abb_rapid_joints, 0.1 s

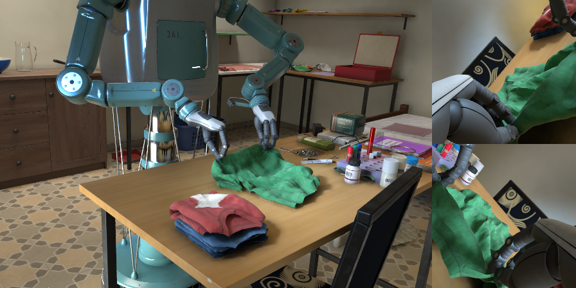R joints 12 28 -50 111 -9 -52 44, 411 -80 78, 22 9 -97, 91 33 24, 0, tips 14 49 121, 26 51 124, 4 56 124. L joints 55 42 -102 110 -11 -54 91, 425 113 78, 22 -8 -97, -91 33 -24, 0, tips 18 -43 122, 22 -57 125, 5 -55 123. Torso joints 377. Base. Camera 1246 -840 440, -71 64 -28, 66 75 4
T_ROB_R: MoveAbsJ [11.8,27.8,-49.9,110.7,-8.5,-52.0,43.6], vmax, fine, tool0;
T_ROB_R: g_MoveTo 0.0;
T_ROB_R: Set_thumb [14.0,48.6,121.2];
T_ROB_R: Set_index [26.4,51.4,123.6];
T_ROB_R: Set_middle [3.7,55.8,123.9];
T_ROB_L: MoveAbsJ [55.0,42.0,-102.4,110.4,-11.0,-54.0,90.9], vmax, fine, tool0;
T_ROB_L: g_MoveTo 0.0;
T_ROB_L: Set_thumb [17.7,-43.5,122.1];
T_ROB_L: Set_index [22.4,-57.3,125.2];
T_ROB_L: Set_middle [4.6,-55.3,123.1];
Set_torso [376.8];
Set_base [0.0,0.0,0.0];

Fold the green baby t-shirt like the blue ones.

T_ROB_R: MoveAbsJ [9.3,28.6,-51.2,112.3,-11.0,-53.1,45.1], vmax, fine, tool0;
T_ROB_R: Set_thumb [18.7,68.4,110.0];
T_ROB_R: Set_index [19.8,38.3,117.1];
T_ROB_R: Set_middle [4.3,48.3,120.3];
T_ROB_L: MoveAbsJ [53.8,42.2,-104.3,112.1,-12.4,-56.0,92.3], vmax, fine, tool0;
T_ROB_L: Set_thumb [19.1,-67.2,110.0];
T_ROB_L: Set_index [20.0,-37.3,116.0];
T_ROB_L: Set_middle [4.8,-49.9,120.3];
